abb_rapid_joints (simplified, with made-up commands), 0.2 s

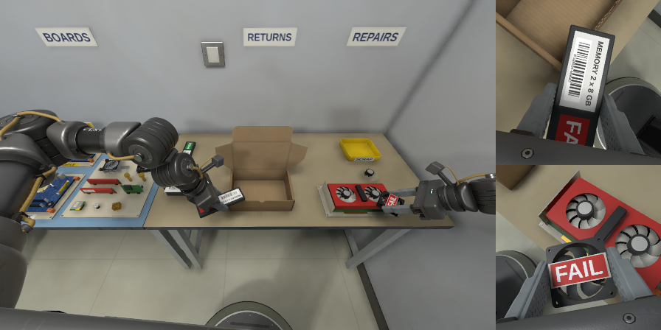R joints 23 74 -20 110 -64 6 -119, 473 -414 137, 37 51 -78, 81 -59 0, 60. L joints 84 35 -90 130 -69 -20 -60, 442 114 133, 21 -36 -91, -86 -50 0, 47. Torso joints 744. Base. Head 4 47. Camera 129 5 640, 68 5 -73, 7 -100 0
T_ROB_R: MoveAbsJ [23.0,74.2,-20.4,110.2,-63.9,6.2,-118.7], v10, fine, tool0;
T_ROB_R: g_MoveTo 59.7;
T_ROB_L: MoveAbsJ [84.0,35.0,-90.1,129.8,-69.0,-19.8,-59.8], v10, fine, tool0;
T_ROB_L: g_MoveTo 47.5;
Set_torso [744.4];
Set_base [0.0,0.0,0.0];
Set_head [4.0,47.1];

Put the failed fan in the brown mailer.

T_ROB_R: MoveAbsJ [27.3,70.1,-21.6,115.8,-66.5,-1.8,-108.3], v200, fine, tool0;
T_ROB_R: g_MoveTo 53.7;
T_ROB_L: MoveAbsJ [83.9,35.0,-90.1,129.8,-68.9,-19.7,-60.0], v10, fine, tool0;
T_ROB_L: g_MoveTo 41.5;
Set_base [0.1,0.0,0.0];
Set_head [3.9,47.1];
